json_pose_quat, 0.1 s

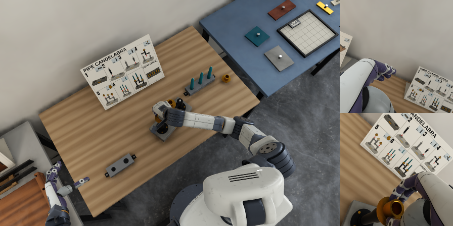R 537 -77 233, 0 0 -100, 100 1 0, 25, tips 13 26 124, 24 66 125, 6 66 125, -10 40 58, -22 41 52. L 459 342 531, 39 -76 -52, -89 -45 0, 96, tips 15 12 123, 21 -106 124, 4 -106 125, -13 -107 122, -28 -104 102. Base. Camera 147 131 1435, 29 -20 -93, -60 -80 -2
{"right": {"position": [0.537, -0.077, 0.233], "rotation": [0.001, -0.705, -0.709, 0.000], "gripper": 0.025, "thumb": [0.013, 0.026, 0.124], "index": [0.024, 0.066, 0.125], "middle": [0.006, 0.066, 0.125], "ring": [-0.010, 0.040, 0.058], "little": [-0.022, 0.041, 0.052]}, "left": {"position": [0.459, 0.342, 0.531], "rotation": [0.255, 0.744, -0.456, 0.416], "gripper": 0.096, "thumb": [0.015, 0.012, 0.123], "index": [0.021, -0.106, 0.124], "middle": [0.004, -0.106, 0.125], "ring": [-0.013, -0.107, 0.122], "little": [-0.028, -0.104, 0.102]}, "base": [0.000, 0.000, 0.000]}

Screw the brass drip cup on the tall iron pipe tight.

{"right": {"position": [0.537, -0.075, 0.233], "rotation": [-0.001, -0.709, -0.705, 0.000], "gripper": 0.029, "thumb": [0.013, 0.023, 0.124], "index": [0.024, 0.070, 0.125], "middle": [0.006, 0.069, 0.125], "ring": [-0.010, 0.040, 0.059], "little": [-0.022, 0.040, 0.053]}}
